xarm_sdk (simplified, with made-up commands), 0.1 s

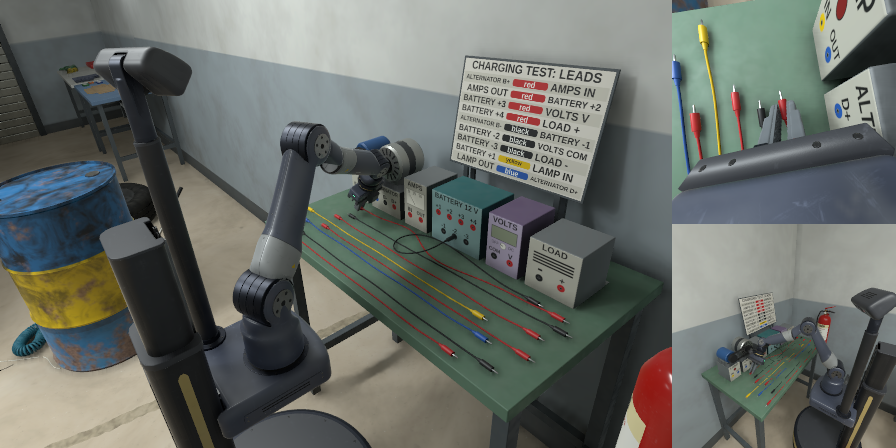R 558 303 35, 7 54 -84, 98 10 15, 11. Base. Camera -215 -815 723, 45 75 -48, 82 -56 -10
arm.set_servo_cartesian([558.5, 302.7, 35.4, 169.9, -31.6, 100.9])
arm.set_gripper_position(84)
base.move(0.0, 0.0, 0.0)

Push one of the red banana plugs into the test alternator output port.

arm.set_servo_cartesian([554.8, 300.7, 56.4, 170.9, -31.8, 92.3])
arm.set_gripper_position(0)
base.move(0.2, 0.0, 0.0)
